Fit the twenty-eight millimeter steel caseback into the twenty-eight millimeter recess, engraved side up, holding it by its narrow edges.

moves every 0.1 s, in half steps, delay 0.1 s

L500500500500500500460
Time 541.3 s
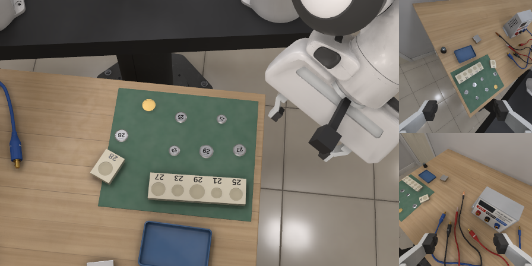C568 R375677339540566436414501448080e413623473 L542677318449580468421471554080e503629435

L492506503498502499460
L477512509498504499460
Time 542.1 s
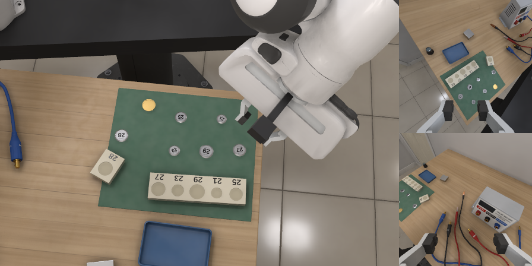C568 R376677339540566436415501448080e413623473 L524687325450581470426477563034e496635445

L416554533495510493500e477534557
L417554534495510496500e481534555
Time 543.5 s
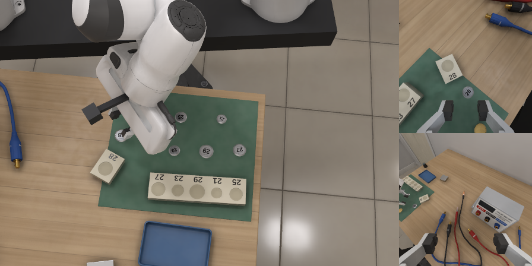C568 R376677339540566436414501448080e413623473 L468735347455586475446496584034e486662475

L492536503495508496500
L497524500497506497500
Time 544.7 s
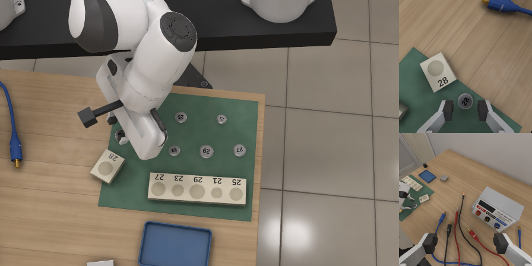C568 R376677339540566436414501448080e413623473 L466743347456586475450500587034e484667474

L500524500
L500518500
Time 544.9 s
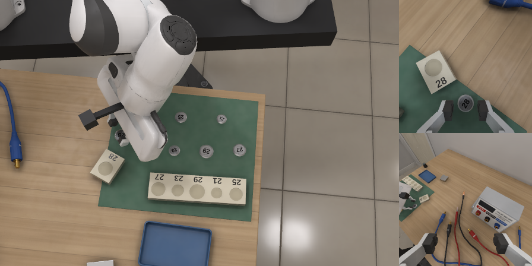C568 R376677339540566436414501448080e413623473 L466746347456586475450500587034e483667474

L500514500
L500510500
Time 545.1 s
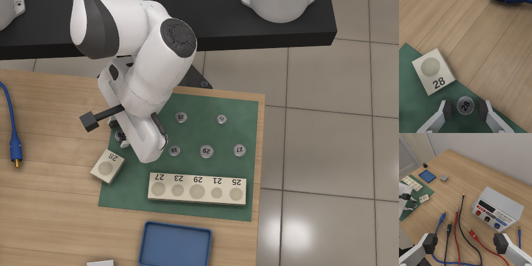C568 R376677339540566436414501448080e413623473 L466748347456586475450500587034e483668473

L500506500
hold
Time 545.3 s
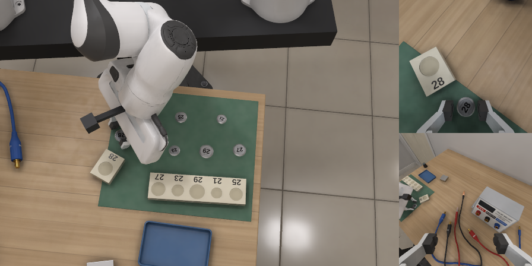C568 R375677339540566436414501448080e413623473 L466749347456586475450500587034e483669473

L500502500
hold
L500504500
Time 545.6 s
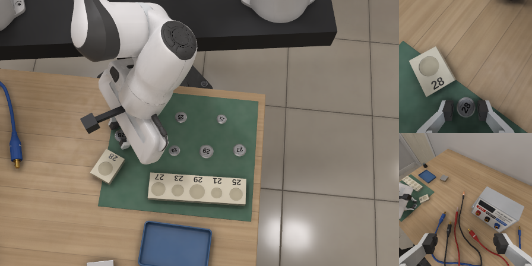C568 R376677339540566436414501448080e413623473 L466749347456586475450500587034e483669473

hold
L500502500
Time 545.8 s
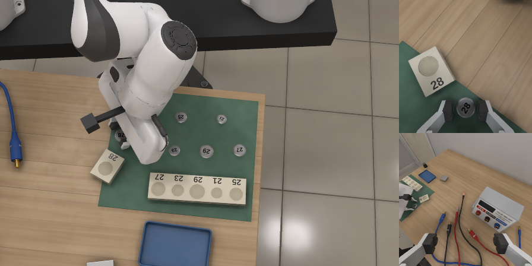C568 R376677339540566436414501448080e413623473 L466749347456586475450500587034e483669473

L500502500
Le499508502
hold
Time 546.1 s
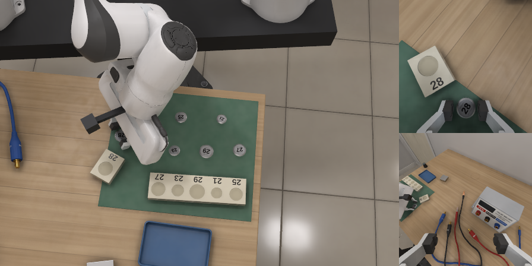C568 R376677339540566436414501448080e413623473 L466750347456586475450500587034e483669473

hold
hold
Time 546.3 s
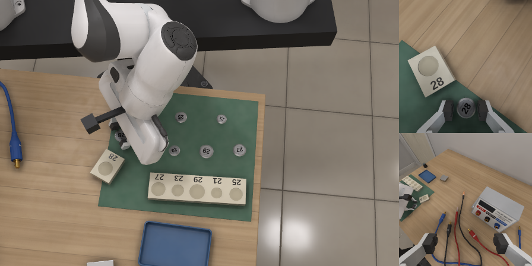C568 R375677339540566436414501448080e413623473 L466750347456586475450500587034e482670473

L499502502500500500491
hold
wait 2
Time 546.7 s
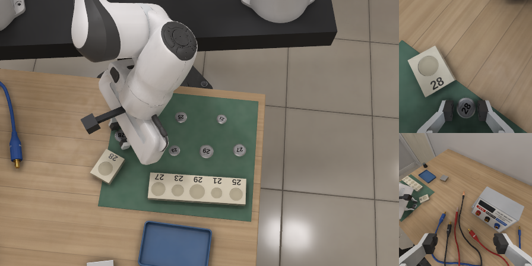C568 R376677339540566436414501448080e413623473 L466750347456586475450500587033e483670473

hold
L500502500500500500492
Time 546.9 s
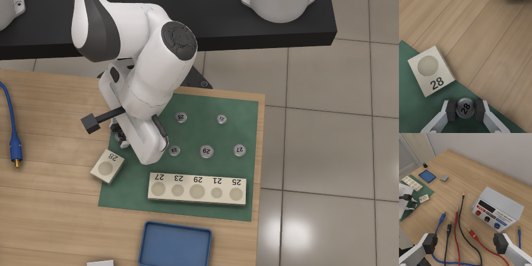C568 R376677339540566436414501448080e413623473 L466750347456586475450500587027e483670473

hold
L500502500500500500492
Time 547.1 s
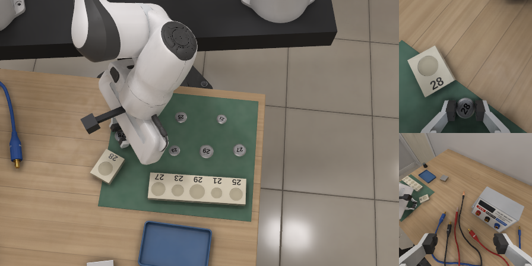C568 R376677339540566436414501448080e413623473 L466750347456586475450500587027e483670473

L500500500
L500494500
L497482495
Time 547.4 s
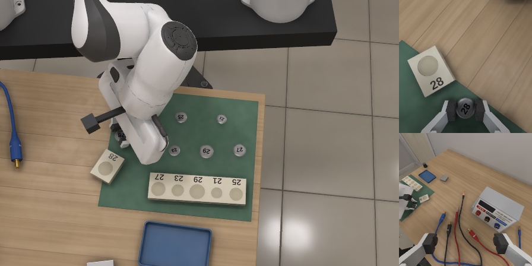C568 R376677339540566436414501448080e413623473 L466750347456586475450500587027e483670473

L495472488
L491468474
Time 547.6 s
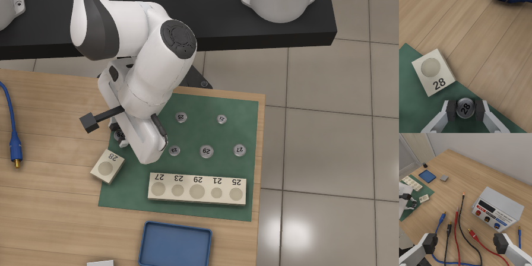C568 R376677339540566436414501448080e413623473 L466747346456586475450500587026e483669473

L487470457e491500468
L483476446e487508457
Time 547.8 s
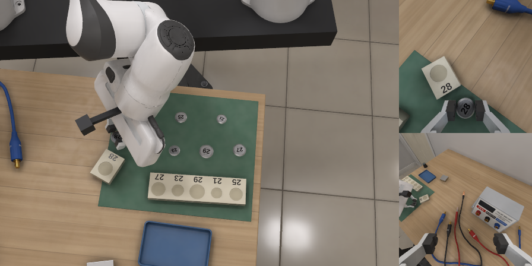C568 R376677339540566436414501448080e413623473 L465744343456586475450500587026e483668471

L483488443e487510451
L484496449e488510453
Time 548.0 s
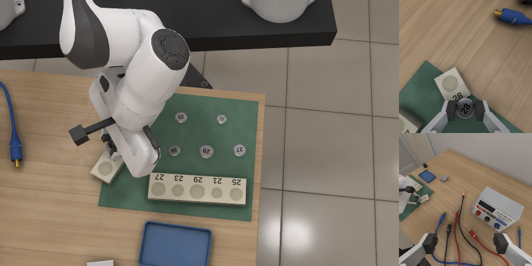C568 R376677339540566436414501448080e413623473 L463741337456586475450500587026e481668466

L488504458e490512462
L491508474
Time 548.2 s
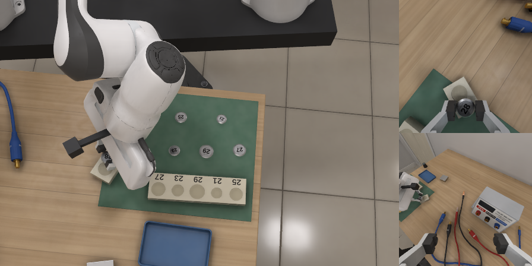C568 R376677339540566436414501448080e413623473 L462741333456586475450500587026e480669461

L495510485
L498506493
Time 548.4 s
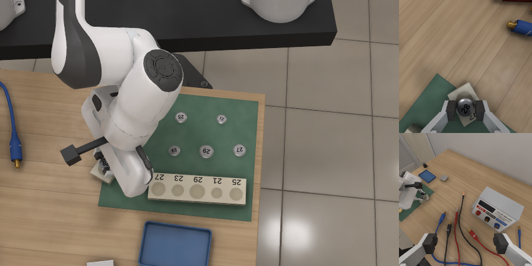C568 R376677339540566436414501448080e413623473 L461742329456586475450500587027e479671458

hold
hold
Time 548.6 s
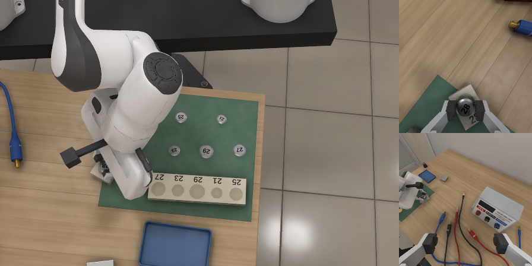C568 R375677339540566436414501448080e413623473 L460743328456586475450500587027e479671457

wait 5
L497504500504500493500
L497506500506500487500
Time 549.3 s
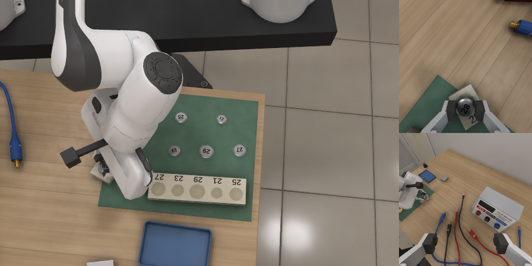C568 R375677339540566436414501448080e413623473 L460743328456586475450500587027e479671457

L497508497509500484500
L500508497510500482500
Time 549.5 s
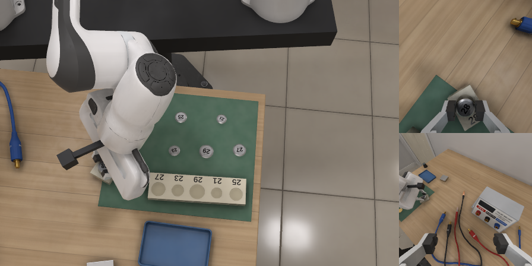C568 R376677339540566436414501448080e413623473 L460743329459588476450500587027e479672456

L498508499510502482500
L499506502506502487500
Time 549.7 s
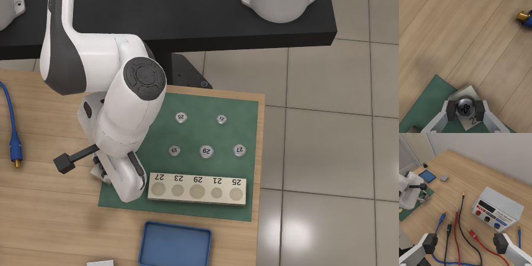C568 R376677339540566436414501448080e413623473 L460744328465591479450500587027e478673455

L500506500
L499506502501500498500
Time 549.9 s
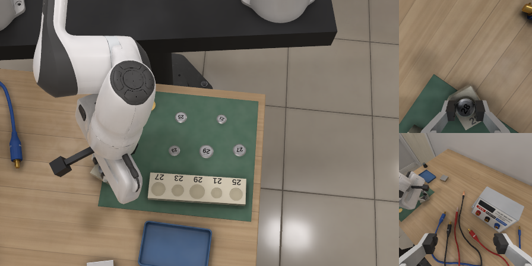C568 R376677339540566436414501448080e413623473 L460745328471594483451501587027e478674454

hold
L500504500
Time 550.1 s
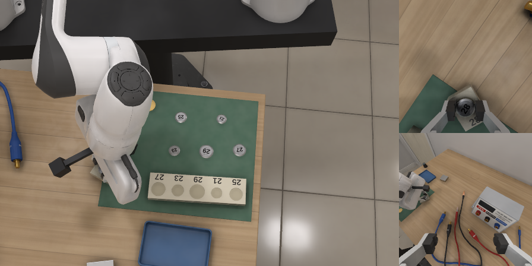C568 R376677339540566436414501448080e413623473 L460746328472595484451500587027e478674454

hold
L500502500
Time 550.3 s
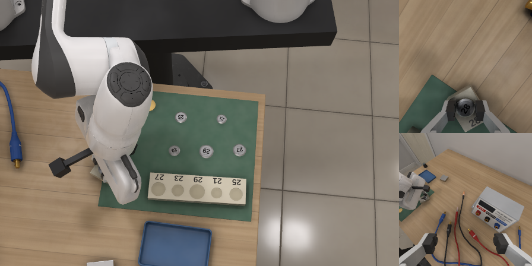C568 R375677339540566436414501448080e413623473 L460746328472595484451500587027e478674454

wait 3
L500500500500500500510
L500500500500500500507
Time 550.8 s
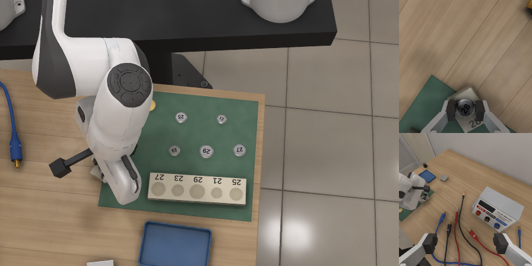C568 R376677339540566436414501448080e413623473 L460746328472595484451500587027e478674454

hold
hold
hold
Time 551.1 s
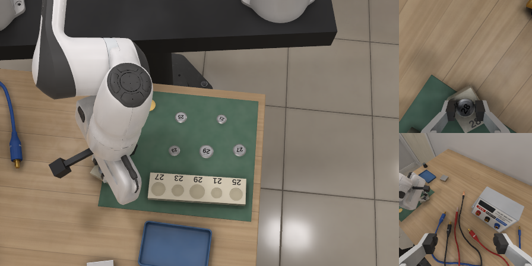C568 R376677339540566436414501448080e413623473 L460746328472595484451500587027e478674454

hold
L500496500
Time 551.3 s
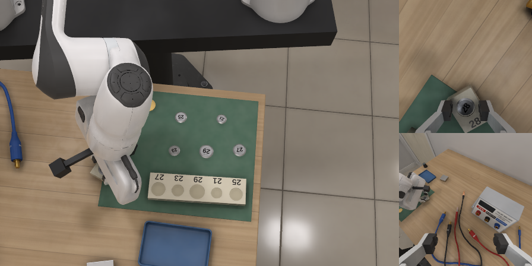C568 R376677339540566436414501448080e413623473 L460746328472595484451500587037e478674454

L500488500
L502476501500500500513
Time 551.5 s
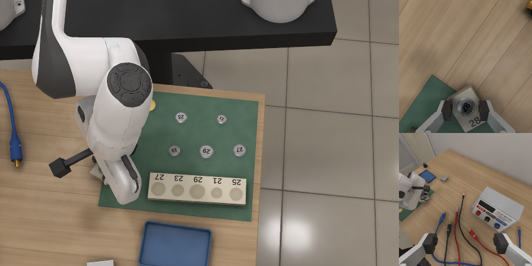C568 R376677339540566436414501448080e413623473 L460746328472595484451500587035e478674454

L503462503e502488507
L509448505500500500532e504482511
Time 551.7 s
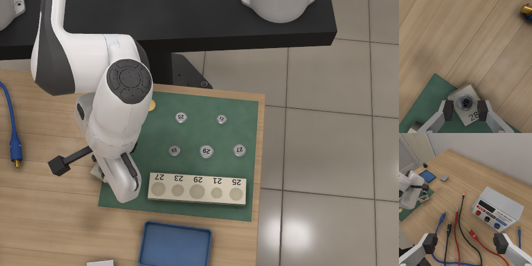C568 R376677339540566436414501448080e413623473 L460743329472595484451500587034e478673454

L516438509e508472515
L519438511500500500536e508470515
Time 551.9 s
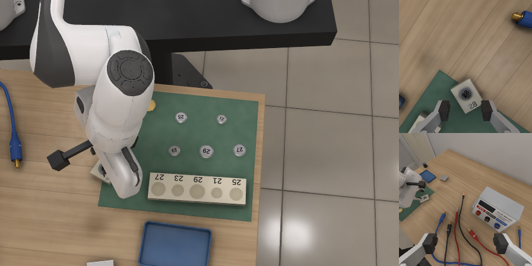C568 R375677339540566436414501448080e413623473 L461738329472595484451501587043e479671455

L522450511e508476515
L518464510e506482511
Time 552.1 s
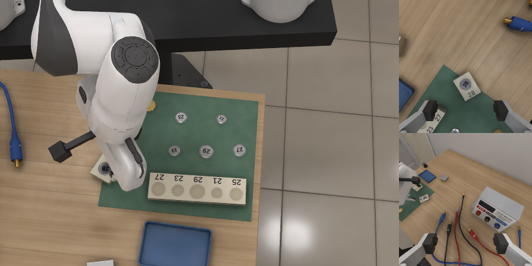C568 R375677339540566436415501448080e413623473 L463730331472594483451501587079e480667457

L515476507e505488507
L509486505e502494504
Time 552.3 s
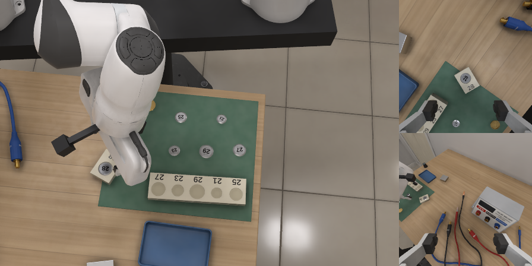C568 R376677339540566436415501448080e413623473 L465726332472594483451501587079e481665459

hold
hold
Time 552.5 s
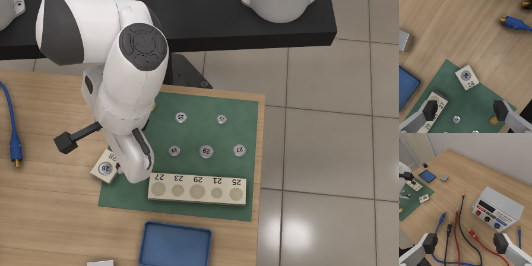C568 R376677339540566436415501448080e413623473 L466725332472595483451501587079e481665460

hold
hold
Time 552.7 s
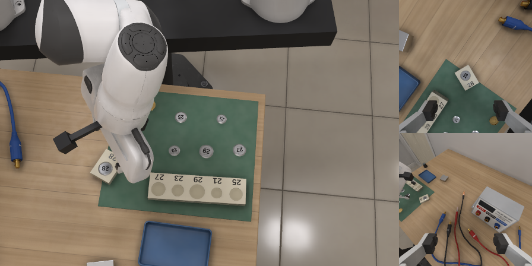C568 R376677339540566436414501448080e413623473 L466725332472595484451500587079e481665460

L500500500
hold
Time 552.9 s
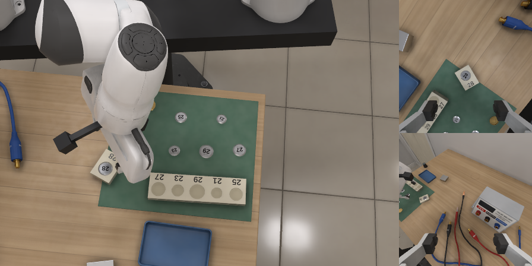C568 R376677339540566436414501448080e413623473 L466725332472595484451500587079e481665460

hold
hold
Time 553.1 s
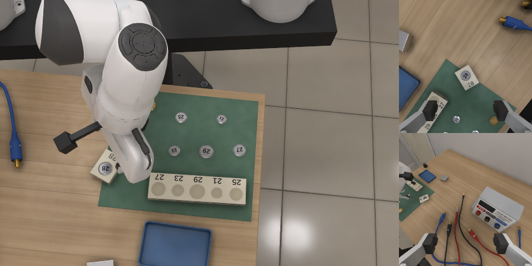C568 R376677339540566436414501448080e413623473 L466725332472595484451501587079e481665460

hold
hold
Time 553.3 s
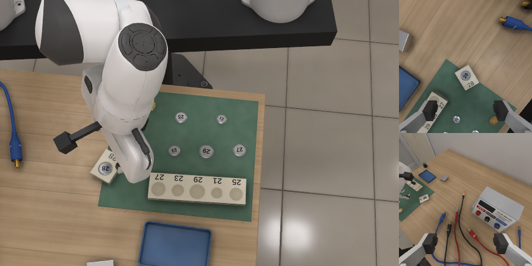C568 R375677339540566436414501448080e413623473 L466725332472595484451501587079e481665460

done
